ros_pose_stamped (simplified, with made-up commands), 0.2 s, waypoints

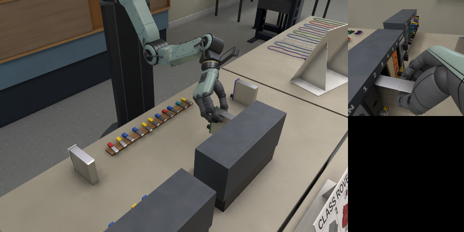R 719 333 160, 46 38 -80, 64 -77 0, 21, tips 19 35 148, 30 75 150, 8 76 149, -14 51 68. Base. Camera 1484 89 754, -79 9 -60, 11 99 0
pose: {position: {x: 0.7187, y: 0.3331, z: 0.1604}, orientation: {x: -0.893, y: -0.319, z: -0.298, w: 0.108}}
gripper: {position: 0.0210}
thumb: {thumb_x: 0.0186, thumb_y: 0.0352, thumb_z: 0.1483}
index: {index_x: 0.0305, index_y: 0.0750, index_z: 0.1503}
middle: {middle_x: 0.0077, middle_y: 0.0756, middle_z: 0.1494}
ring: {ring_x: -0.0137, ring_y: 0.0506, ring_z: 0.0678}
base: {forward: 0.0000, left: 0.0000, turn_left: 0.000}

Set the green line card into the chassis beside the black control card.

pose: {position: {x: 0.7225, y: 0.3355, z: 0.1619}, orientation: {x: -0.893, y: -0.319, z: -0.299, w: 0.109}}
gripper: {position: 0.0071}
thumb: {thumb_x: 0.0236, thumb_y: 0.0642, thumb_z: 0.1383}
index: {index_x: 0.0286, index_y: 0.0585, index_z: 0.1452}
middle: {middle_x: 0.0071, middle_y: 0.0619, middle_z: 0.1437}
ring: {ring_x: -0.0137, ring_y: 0.0506, ring_z: 0.0677}
base: {forward: 0.0002, left: 0.0000, turn_left: 0.001}
